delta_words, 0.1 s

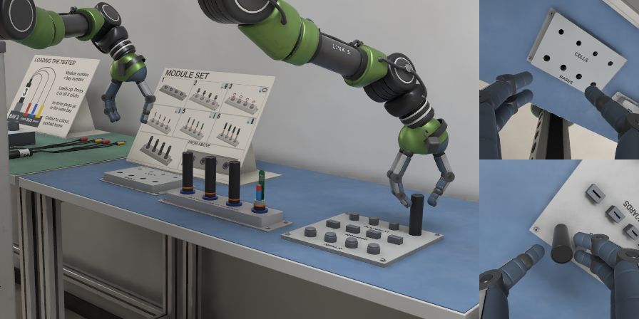R 343 309 1218, 0 100 0, -100 0 -5, 33, tips 0 -26 146, 12 25 146, -12 25 146. L -266 221 1630, 0 100 2, 96 1 -29, 60, tips 0 39 146, 12 -38 147, -12 -38 147. Base. Camera 388, 0 20 98, 100 -2 0

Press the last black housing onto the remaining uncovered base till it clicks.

R left 1 down 2 tipaway 0 open 1t500500500i500500500m500500500 L right 0 open 1t500500500i500500500m500501500 B500500500
